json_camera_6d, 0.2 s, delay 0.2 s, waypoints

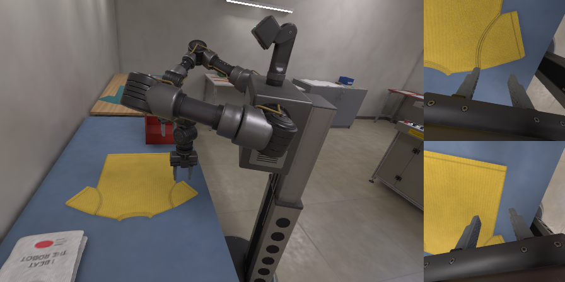R -234 -44 1160, -12 88 46, 80 -19 57, 52. L -129 156 935, -12 88 46, 96 -1 27, 52. Base. Camera 714, 12 -88 -46
{"right": {"position": [-0.234, -0.044, 1.160], "rotation": [-0.595, -0.431, 0.679, 0.795, -0.193, 0.574], "gripper": 0.052}, "left": {"position": [-0.129, 0.156, 0.935], "rotation": [-0.241, -0.476, 0.846, 0.963, -0.008, 0.271], "gripper": 0.052}, "base": [0.000, 0.000, 0.000]}

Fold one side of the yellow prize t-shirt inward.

{"right": {"position": [-0.242, -0.001, 1.227], "rotation": [-0.421, -0.467, 0.778, 0.899, -0.102, 0.425], "gripper": 0.043}, "left": {"position": [-0.114, 0.180, 0.981], "rotation": [-0.240, -0.481, 0.843, 0.963, -0.009, 0.269], "gripper": 0.043}, "base": [0.000, 0.000, -0.001]}
